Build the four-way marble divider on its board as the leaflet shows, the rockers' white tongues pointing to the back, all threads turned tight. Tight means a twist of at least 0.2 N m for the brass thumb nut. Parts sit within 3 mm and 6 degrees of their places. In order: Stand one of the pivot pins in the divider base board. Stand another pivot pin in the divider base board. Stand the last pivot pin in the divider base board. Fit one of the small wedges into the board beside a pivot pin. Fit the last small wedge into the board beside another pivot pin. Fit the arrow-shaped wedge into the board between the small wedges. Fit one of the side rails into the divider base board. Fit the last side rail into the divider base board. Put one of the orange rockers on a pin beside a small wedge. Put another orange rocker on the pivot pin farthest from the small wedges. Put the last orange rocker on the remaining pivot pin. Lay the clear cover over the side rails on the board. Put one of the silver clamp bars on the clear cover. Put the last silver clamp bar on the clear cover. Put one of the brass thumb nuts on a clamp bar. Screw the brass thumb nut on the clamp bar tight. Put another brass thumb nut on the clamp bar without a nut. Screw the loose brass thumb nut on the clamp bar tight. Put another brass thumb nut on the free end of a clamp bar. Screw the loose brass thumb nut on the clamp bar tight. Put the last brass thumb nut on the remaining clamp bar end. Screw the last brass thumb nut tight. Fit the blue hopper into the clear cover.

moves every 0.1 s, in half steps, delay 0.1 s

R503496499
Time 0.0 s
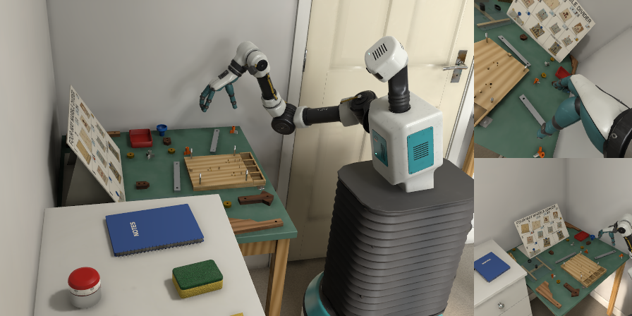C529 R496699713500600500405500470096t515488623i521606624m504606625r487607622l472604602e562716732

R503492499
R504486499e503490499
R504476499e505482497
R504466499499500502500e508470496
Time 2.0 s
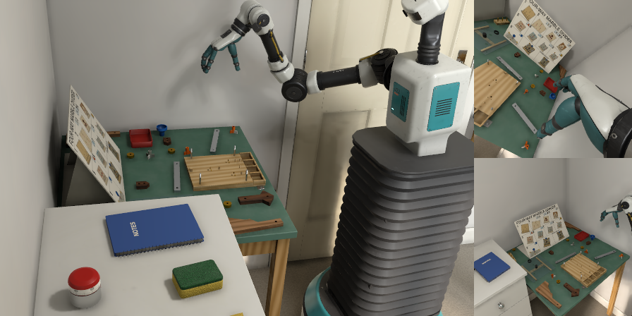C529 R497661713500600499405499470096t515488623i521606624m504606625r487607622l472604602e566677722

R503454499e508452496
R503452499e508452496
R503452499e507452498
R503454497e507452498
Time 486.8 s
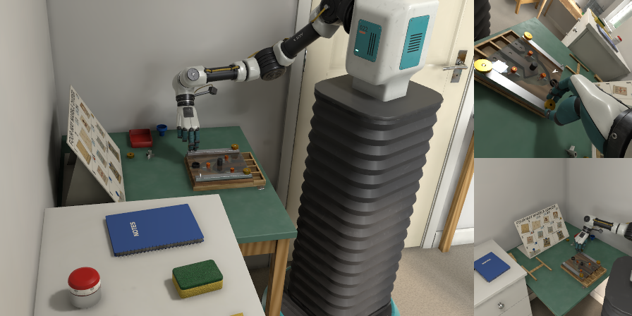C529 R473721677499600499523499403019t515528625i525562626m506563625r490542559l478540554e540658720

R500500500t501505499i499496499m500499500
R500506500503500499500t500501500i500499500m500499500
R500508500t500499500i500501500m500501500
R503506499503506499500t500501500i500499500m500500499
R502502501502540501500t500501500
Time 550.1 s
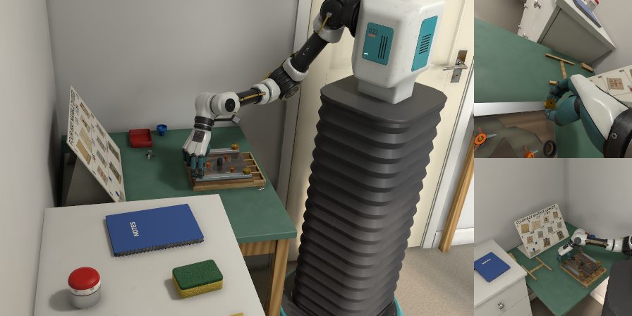C529 R483723635500600500462501408019t515529624i524563625m506563625r490542559l478540554e553669704

R503498499499604502500t502516495m499490496
R503498499501606503500t502515496i499493498m499492497l500501499
R503498499502610501500t502513496i499494498m499493497
R501498498502618501500t502511498i499495499m500494498r500501499
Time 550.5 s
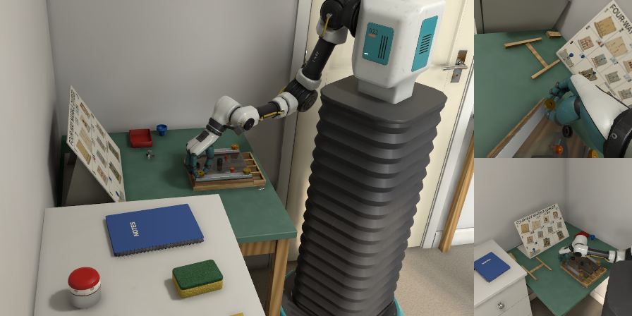C529 R483723635501600500411500455019t515529624i524563626m506562626r490543557l478542552e567677697

R501498498502626501500t502510498i499496499m500495498
R501498496502628501500t501510498
R501498496502628501500t501509498i499497499
R501498498502628501500t501507498m500496499r500499500
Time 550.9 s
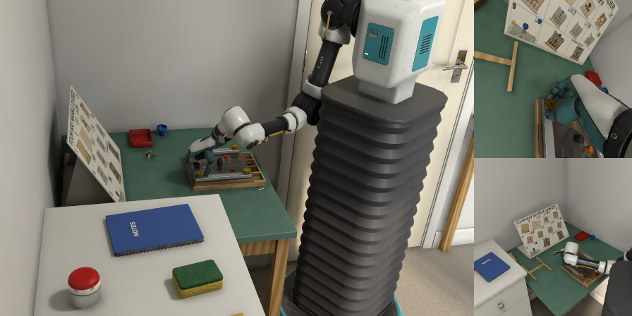C529 R483723635501600499407501537020t515528625i524563626m506562625r490543556l478542551e572680676

R501498498502628501500i499498499m500497499r500499501l501499501
R501498498503628499500r500499502
R501498498503628499500t503510498m500496498
R501496498503630499500t503513497i500496499m500493498
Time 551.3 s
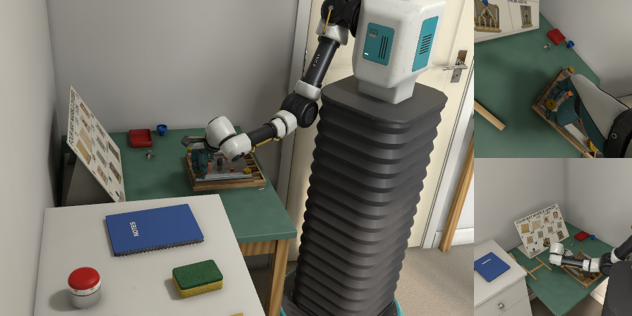C529 R483723635500600499468501595020t514528624i523563625m506563626r490542558l478541552e561674657

R501496498503610499500t504517495i499493498m500491496r500500499
R502494501501568498500r500501498l500501499
Rt503515496m499490496
R502494501500504500500
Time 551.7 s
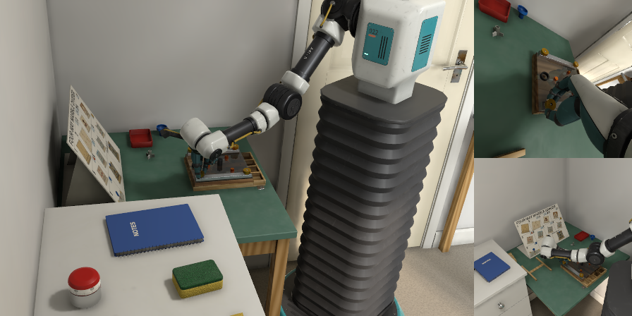C529 R483723635500600500529500596018t515529624i524562625m507563625r490543557l478542552e546662647

Rm499491497
Rt502511497i500496499m500493498
Rt502509498i500497499m500494498
R502496501500492500500t501504499i500499500m500497499
R500496500500480500500t500499500i499500500m500500499
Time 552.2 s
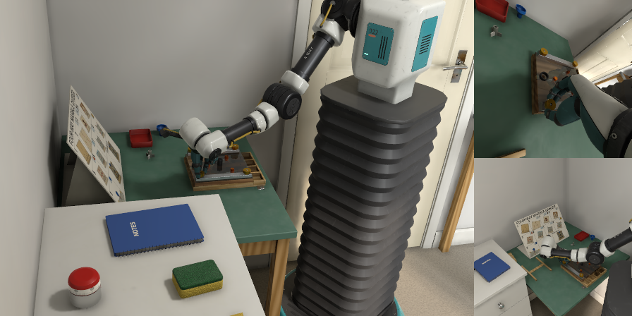C529 R483723635500600500529500596019t515529624i524563625m506563626r490543556l478542551e545662647

R500496500500446500500t500497500i499503500m500503500
R500496500497410501500m500503500
R504498499500384500500t500498500
R506498500499376502500
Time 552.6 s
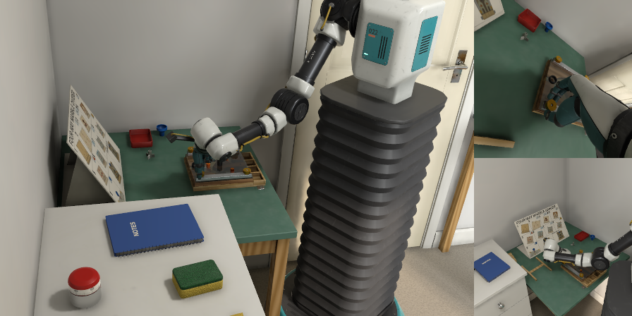C529 R482723635501600499485501599025t515526624i523565625m506566626r490543556l478542551e552668651

R506498500499376502500i500501500m500502500r500500501
R504498501499376502500t500501500r500500503l500500503
R502498501499376502500i501501500r500498506l501498505
R502498501499374502500r500499503l501497504
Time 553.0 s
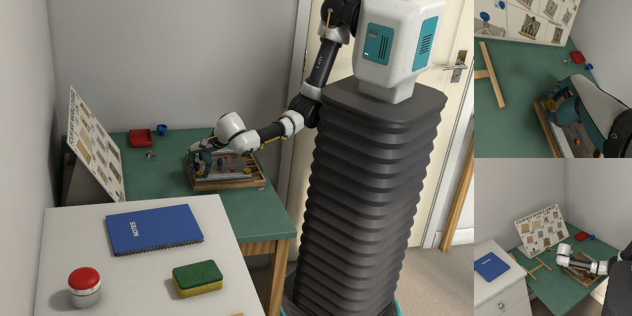C529 R483723635501600500416501555026t515526624i523566625m506568626r490543558l478542553e568678665

R502498501499374502500i500501500r500497504l500498504
R503496499499376502500r500498503l500499503
R501496498498382499500l500500502
R501498498498386499500r500500502l501500502
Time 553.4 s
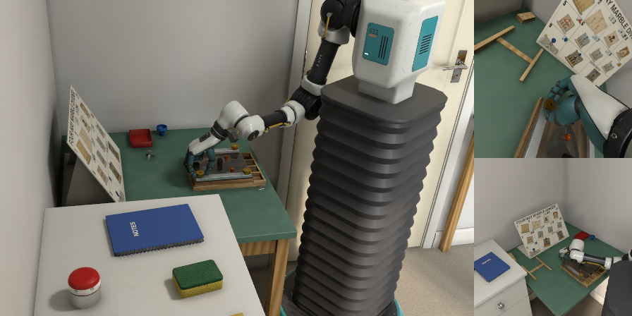C529 R483723635500600501404500473027t515526624i523567625m506568626r490540564l478539558e572679686

R501498498498392499500
R503498499498396499500r500501502
R503496499499396497500
R501496498497398497500
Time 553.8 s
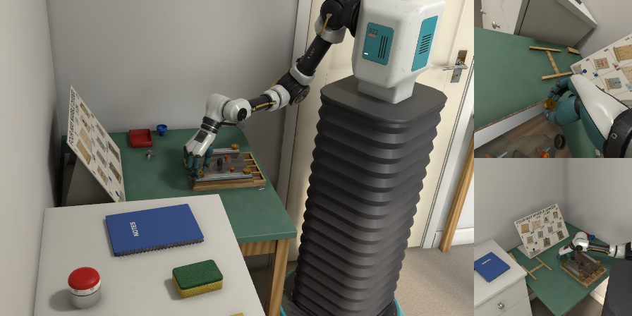C529 R483723636499600501447500415027t515526624i523567625m506568626r490540566l479539560e561673702

R501496498497398497500
R501496498499398497500
R501496498499394497500
R501494496499388496500
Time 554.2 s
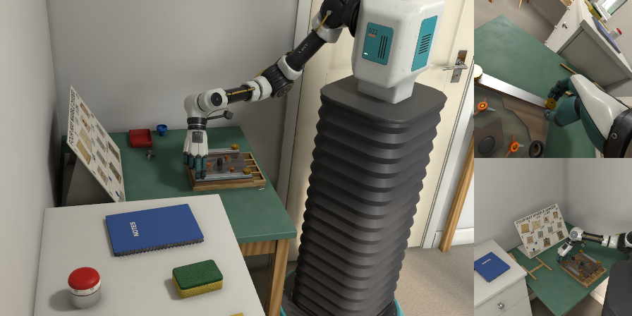C529 R483723636498600501515501401027t515526624i523568625m506568626r490541566l479539560e546666701

R503494497501384496500
R503492497501398498500
R505492497499440496500
R504494499501478496500
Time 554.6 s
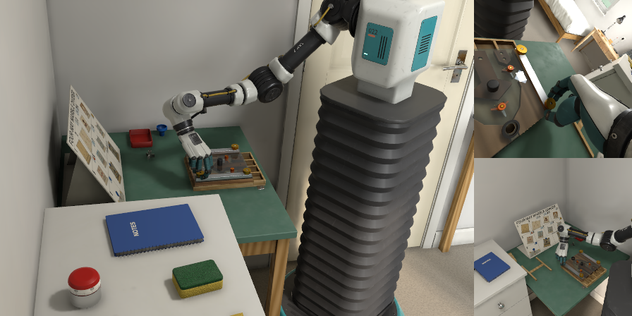C529 R482723635499600499576501435027t515526624i523568625m506568626r490541566l479539560e534662680

hold
hold
R504496501500508500500t500503500i500497500m500495499
R503496499500522500500t500505500i500495500
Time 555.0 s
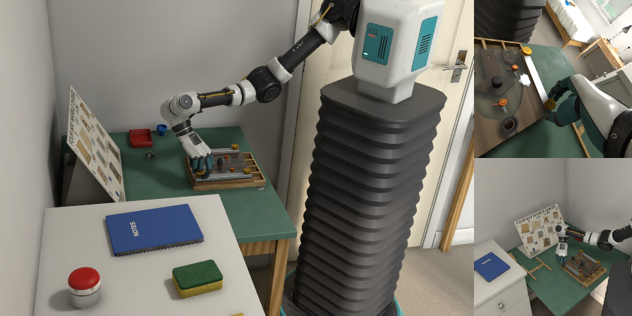C529 R483723635500600500579500438026t515526624i523567625m506568626r490541566l479539560e533660676

R502498501500558500500t500502500i500498500m500498500
R502498501500592500500t501510497i500496498m500496498r500500499l500500499
R505498504500610500500t502523492i499490497m500491496r500500497l500500497
R506496502499612502500t504530488i498485495m500487494
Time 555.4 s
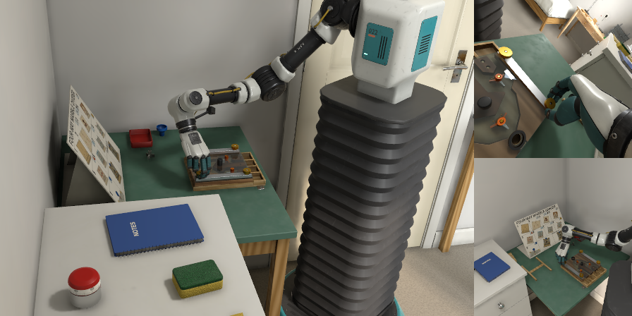C529 R482723635500600501544501410019t514530624i524565625m506564625r490541566l479539559e537664688

R505494497499608502500m500487494r500500497l501500497
R505494497497604501500i497484495m499485494r500500497l501501497
R506496496497602501500t506526490i497485495m499486495
R503496497499602502500t506524491i498486496m499488496r500500497l500500498
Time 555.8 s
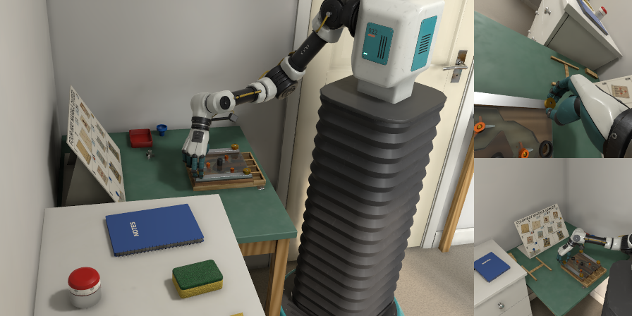C529 R482723636500600500473501404017t513532624i524564625m506563624r490540561l479540555e550668704

R503494497500604500500t505520493i499489497m500491497l500500498
R503496497500606500500t504517494i499491497m500493497r499500497l500500498
R502496494499608502500t503513496i498493498m500495498l500501498
R502496494501612503500t503510497i498495498m500497498r500501498
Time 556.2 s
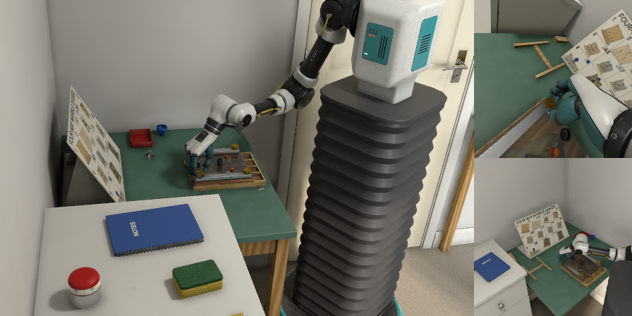C529 R483723636501600500417501445017t515531624i524564625m506562625r490540558l479540553e565675699

R501496496502616501500t503510498l500501499
R499496496502622501500t503512497i499494498r500501499l500501499
R499496496502626501500t503516495i499491498m500494498r500501499
R499496496504626501500t503520493i499490497m500493497
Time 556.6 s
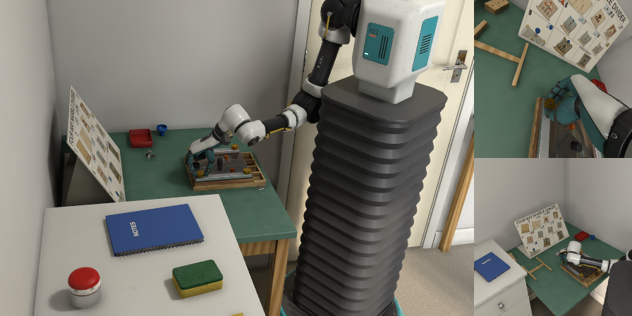C529 R483723636501600499402501521019t515530624i523565625m505562624r490541557l478541551e573680680

R497496497502626501500t503521493i499490497r500501499
R497494497502626501500t503520493r499501499
R497494497502626501500t504519494
R496494499503626499500
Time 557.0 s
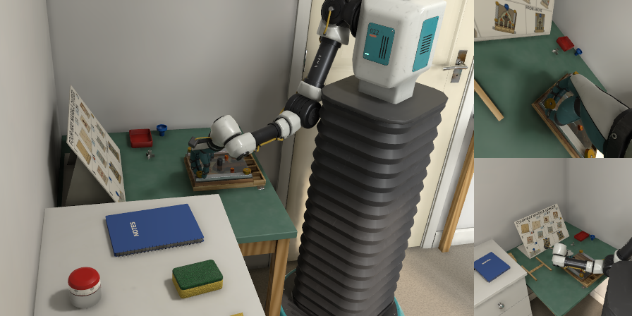C529 R483723635500600499452501588017t514530624i524564625m505562624r490543556l478542551e564676660

R498494499503626499500
R497492501503604499500
R497492501503558499500
hold
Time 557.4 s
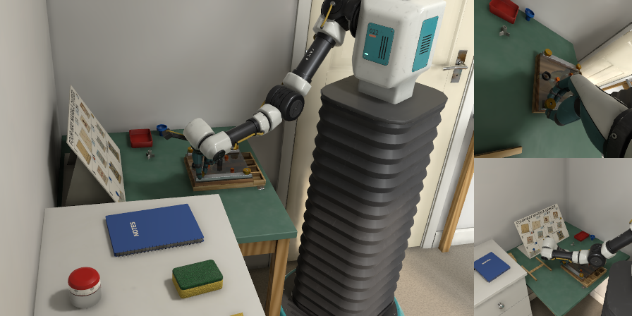C529 R483723635500600500525500597018t513530624i524564625m505562624r490543556l478542551e548664648

R499492502500504500500t507519494m500493498
hold
hold
R499494502502490501500t504515496i499493498m500495498
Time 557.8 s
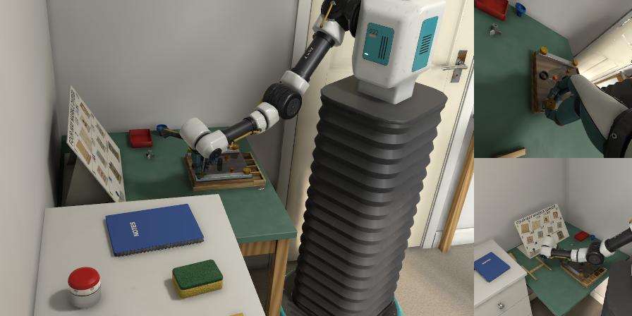C529 R483723635500600500529500596018t515530624i524564625m505562625r490543556l478542551e545662647

R497494501502474501500t501506498i500497499m500498499
R497496501499438502500t500499500i500501500m500501500
R497496501499402502500t499497500i500503500m500503500
R501496503499380502500
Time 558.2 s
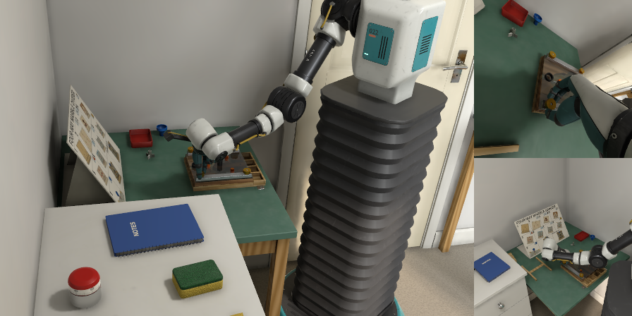C529 R483723635500600499502501600021t514529624i524565625m505564625r490543556l478542551e549665649

R504496501502376501500i500501500m500501500
R504496501502376501500i500499500
R504496499502374501500
R502496501499376502500
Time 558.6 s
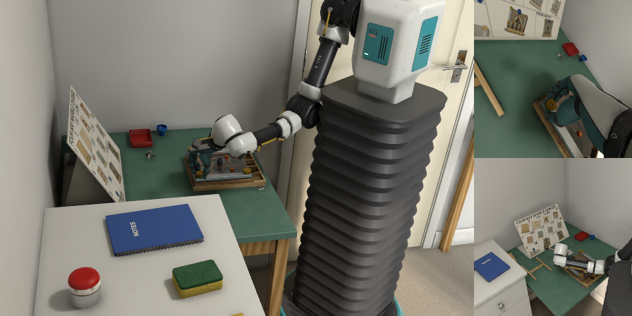C529 R483723635501600500427501568025t514526624i524566625m505565625r490543556l478542551e566676662

R502496501499374502500
R502496501499374502500
R502496501499376502500
R503496499498382499500m500501500r500500501l500500501
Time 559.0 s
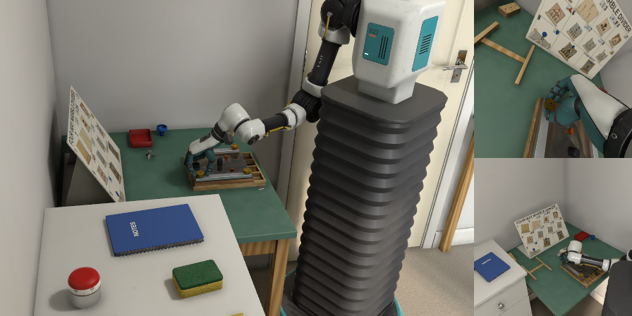C529 R483723635500600501401500490024t514527624i524566625m505565625r490543556l478542551e573680682

R501496498498386499500t501500500r500499502l500499502
R501496498498392499500
R501496498498394499500i500501500r500499502l501499502
R503496499498396499500m501501500r500498503l501499503
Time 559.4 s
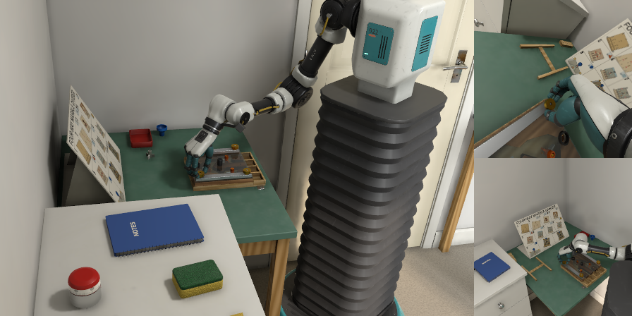C529 R483723635500600501435501424025t515527624i524566625m505566625r490542558l478541553e563675700

R503496499498396499500
R501496498498398499500r500499503l501499502
R499496497498394499500l501499502
R501496498498392499500r500500502l500499502
